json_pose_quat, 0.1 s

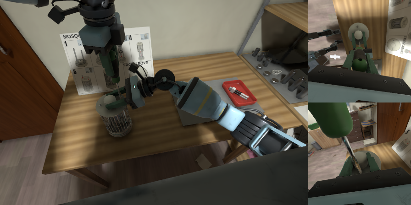R 511 74 946, 2 95 -31, 100 -3 -1, 40. L 510 32 1090, 1 2 -100, 93 -37 0, 32. Base. Head -12 52. Camera 171 -16 1339, 60 -13 -79, -21 -98 0
{"right": {"position": [0.511, 0.074, 0.946], "rotation": [0.413, -0.582, -0.562, -0.419], "gripper": 0.040}, "left": {"position": [0.510, 0.032, 1.090], "rotation": [0.008, -0.828, -0.561, -0.009], "gripper": 0.032}, "base": [0.000, 0.000, 0.000], "head": [-0.209, 0.909]}

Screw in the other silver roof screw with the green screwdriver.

{"right": {"position": [0.511, 0.074, 0.945], "rotation": [0.412, -0.582, -0.562, -0.419], "gripper": 0.001}, "left": {"position": [0.509, 0.033, 1.085], "rotation": [0.007, -0.876, -0.482, -0.010], "gripper": 0.000}}
